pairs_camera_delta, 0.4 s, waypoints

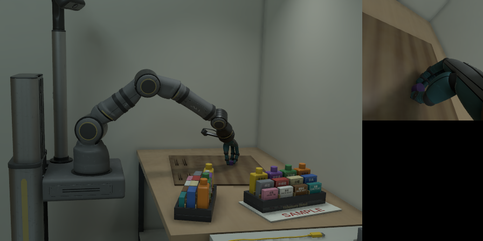R 201 167 1792, -2 99 16, 65 -11 75, 16, tips 13 25 105, 18 53 105, 4 54 106. Base. Camera 470, 2 -99 -16

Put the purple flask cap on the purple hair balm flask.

position x=-5 y=-52 z=-33 grip=-4 thumb thumb_x=+0 thumb_y=+3 thumb_z=-1 index index_x=+0 index_y=-1 index_z=+0 middle middle_x=+0 middle_y=-1 middle_z=+0 | base forward=+0 left=+0 turn_left=+0.0
